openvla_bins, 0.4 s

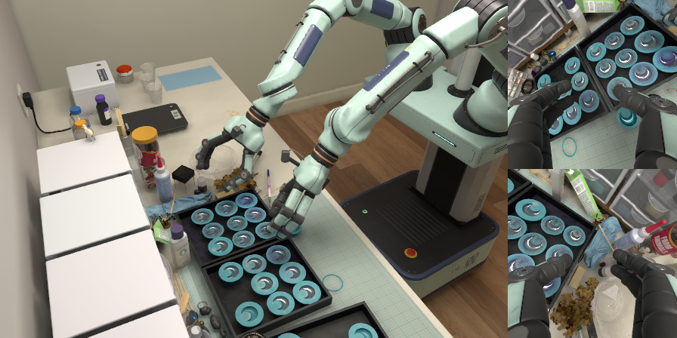R -101 13 1190, -58 77 26, -72 -63 28, 70, tips 0 -47 177, 15 45 178, -15 45 178. L 55 120 1055, -55 78 28, -2 -35 94, 70, tips 0 47 177, 15 -45 178, -15 -45 178. Camera 1625, -1 -77 -63

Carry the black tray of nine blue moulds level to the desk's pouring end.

115 136 128 128 128 128 89 128 136 128 128 120 128 128 120 128 118 137 126 128 128 128 89 128 120 128 128 136 128 128 136 128
